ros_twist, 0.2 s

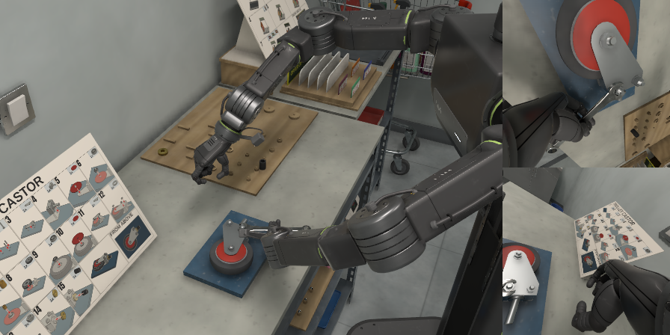R 625 -84 141, 0 0 -100, 90 43 0, 15, tips 14 20 91, 14 59 91, 5 36 62, -9 34 56, -18 33 50. L 479 -16 65, -10 -100 0, 0 0 100, 0, tips 14 -45 100, 21 -47 104, 4 -39 102, -9 -36 47, -18 -35 43. Base. Camera 580 904 938, -4 -79 -61, -100 5 0

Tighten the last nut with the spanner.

right_twist: {linear: {x: 0.000, y: 0.000, z: 0.000}, angular: {x: 0.00, y: 0.00, z: 0.00}}
right_gripper: {position: 0.015}
right_thumb: {thumb_x: 0.000, thumb_y: 0.000, thumb_z: 0.000}
right_index: {index_x: 0.000, index_y: 0.000, index_z: 0.000}
right_middle: {middle_x: 0.000, middle_y: 0.000, middle_z: 0.000}
right_ring: {ring_x: 0.000, ring_y: 0.000, ring_z: 0.000}
right_little: {little_x: 0.000, little_y: 0.000, little_z: 0.000}
left_twist: {linear: {x: 0.000, y: 0.003, z: -0.003}, angular: {x: 0.01, y: 0.04, z: -0.02}}
left_gripper: {position: 0.000}
left_thumb: {thumb_x: 0.000, thumb_y: 0.000, thumb_z: 0.000}
left_index: {index_x: 0.000, index_y: 0.000, index_z: 0.000}
left_middle: {middle_x: 0.000, middle_y: 0.000, middle_z: 0.000}
left_ring: {ring_x: 0.000, ring_y: 0.000, ring_z: 0.000}
left_little: {little_x: 0.000, little_y: 0.000, little_z: 0.000}
cmd_vel: {linear: {x: 0.000, y: 0.000}, angular: {z: 0.00}}
